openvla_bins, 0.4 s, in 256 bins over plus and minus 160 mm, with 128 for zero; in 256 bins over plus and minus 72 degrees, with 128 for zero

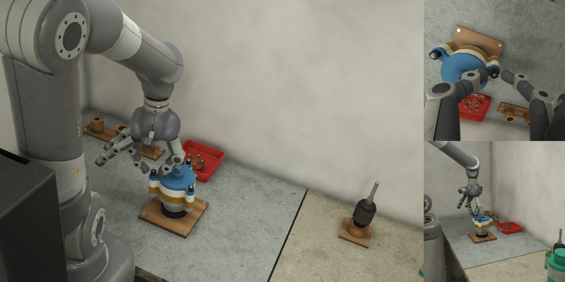R -142 64 1090, -11 81 58, -98 -17 5, 22, tips 0 -23 176, 30 125 157, 0 21 178, -30 125 157. Camera 853, 11 -81 -58

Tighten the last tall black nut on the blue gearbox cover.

128 129 129 128 128 128 36 128 128 128 128 128 128 128 128 128 128 128 128
